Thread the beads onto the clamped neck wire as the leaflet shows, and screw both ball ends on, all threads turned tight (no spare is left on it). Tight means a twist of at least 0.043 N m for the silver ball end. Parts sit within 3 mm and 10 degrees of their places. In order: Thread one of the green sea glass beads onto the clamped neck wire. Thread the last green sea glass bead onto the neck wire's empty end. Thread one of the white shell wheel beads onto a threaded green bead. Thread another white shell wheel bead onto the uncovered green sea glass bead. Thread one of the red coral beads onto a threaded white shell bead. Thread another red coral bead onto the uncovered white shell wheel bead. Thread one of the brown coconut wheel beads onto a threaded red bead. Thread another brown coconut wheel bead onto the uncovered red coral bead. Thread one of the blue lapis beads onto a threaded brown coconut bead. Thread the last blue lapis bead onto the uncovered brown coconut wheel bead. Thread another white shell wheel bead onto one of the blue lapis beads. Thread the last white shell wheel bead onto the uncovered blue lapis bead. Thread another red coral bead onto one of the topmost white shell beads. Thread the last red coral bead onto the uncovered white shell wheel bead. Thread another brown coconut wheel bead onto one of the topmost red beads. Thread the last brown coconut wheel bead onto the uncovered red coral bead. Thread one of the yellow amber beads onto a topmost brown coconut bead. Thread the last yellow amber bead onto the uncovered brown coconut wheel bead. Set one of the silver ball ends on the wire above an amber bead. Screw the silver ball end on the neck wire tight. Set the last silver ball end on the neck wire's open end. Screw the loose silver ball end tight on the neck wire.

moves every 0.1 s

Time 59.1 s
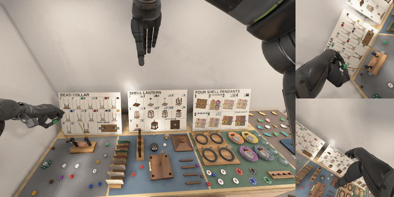C537 R494524337500600500494500600096t515488623i521606624m504606625r487607622l472604602e568507298 L382607339478597509463500407007t518469607i518439608m506456568r490459560l479460554e375596247 E497536

L501507499
L501508500
L501509499
L501506499
hold
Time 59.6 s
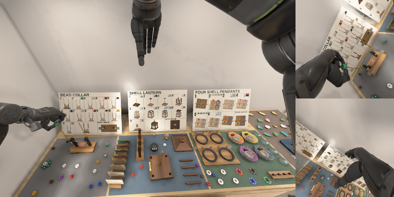C537 R494524337500600500494500600096t515488623i521606624m504606625r487607622l472604602e568507298 L382611339478597509463500407007t518469607i518439608m506456568r490459560l479460554e376598245 E497536

hold
hold
L501503499t500499499i500502499
L501506499t501500500i500501500
L501507499t500501500i500499500
L501504500t500502500i500498500
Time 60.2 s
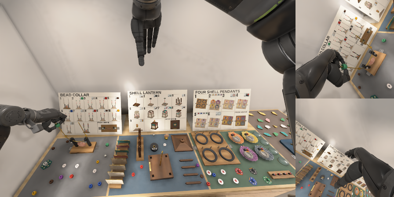C537 R494524337500600500494500600096t515488623i521606624m504606625r487607622l472604602e568507298 L382614339478597509463500407008t518470607i518438608m506456568r490459560l479460554e376599244 E497536

Lt500503500i500497499
L502498500t500504501i500497500
L502492499t499504500i499495500m500500502r500500502l500500502
L502487499t499502499m500501505r500502503l500501502
L502486498m500501506r500502503l500502503
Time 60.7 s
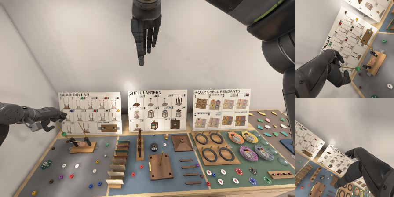C537 R494524337500600500494500600096t515488623i521606624m504606625r487607622l472604602e568507298 L382612339478597509463500407015t517475607i517432608m506456569r490459561l478460556e376598245 E497536

L504489496500501500500r500501503l501501503
L511490490500501499500
L519492483r500500502
L531495475499499498500r500500502l500499501e502507488
L539498471498499497500e504511488
